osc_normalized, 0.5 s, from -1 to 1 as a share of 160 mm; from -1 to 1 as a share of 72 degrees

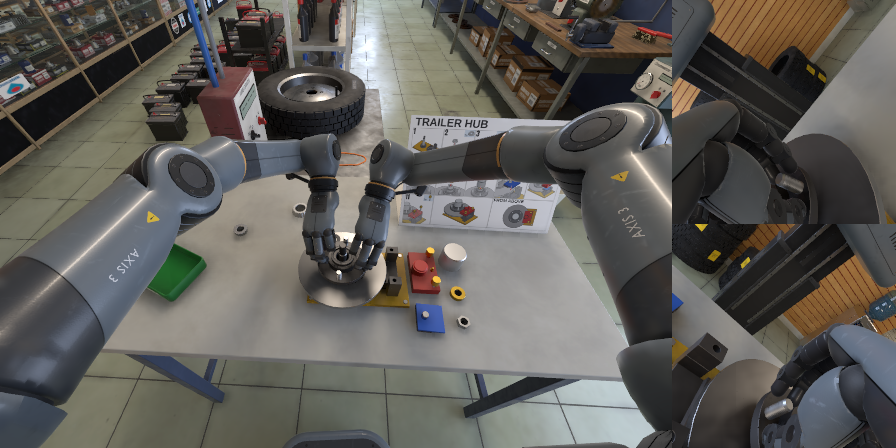R 482 -80 957, -14 25 -96, -96 21 20, 25, tips 15 25 123, 25 67 125, 6 68 124, -13 40 66. L 505 14 956, -22 -17 -96, 96 -22 -18, 23, tips 16 -27 123, 25 -66 125, 6 -66 125, -13 -40 67. Head -2 49. Camera 127 -3 1479, 66 -2 -75, -4 -100 0

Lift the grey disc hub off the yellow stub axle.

[0.000, 0.000, 0.000, 0.000, 0.000, 0.000, 0.77, 0.003, 0.021, -0.001, -0.005, -0.053, 0.001, 0.000, -0.044, 0.000, 0.000, 0.000, 0.000, 0.000, 0.000, 0.000, 0.000, 0.000, 0.000, 0.76, 0.002, -0.033, -0.001, 0.000, 0.039, -0.005, 0.000, 0.007, -0.005, 0.000, 0.000, 0.000, 0.000, 0.000]
